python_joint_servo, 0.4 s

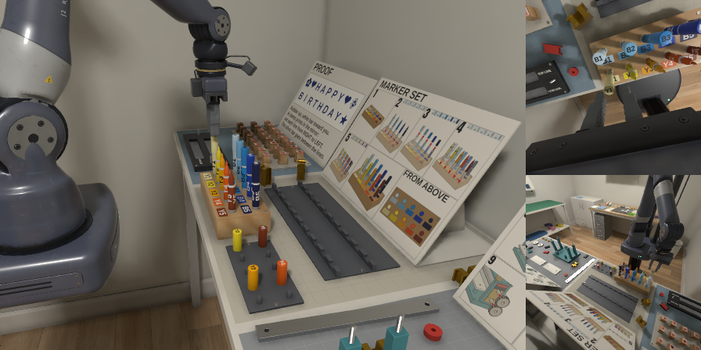R joints -33 25 97 0 58 33, 396 214 170, 0 -1 -100, 0 -100 1, 26. Torso joints 501. Base. Camera 247 -653 441, 27 87 -41, 96 -29 2
arm.servo_j([-0.570, 0.443, 1.687, -0.007, 1.014, 0.575])
arm.gripper.move(0.026)
torso.move(0.501)
base.move(0.000, 0.000, 0.000)

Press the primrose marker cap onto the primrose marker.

arm.servo_j([-0.421, 0.302, 1.868, 0.006, 0.984, 0.419])
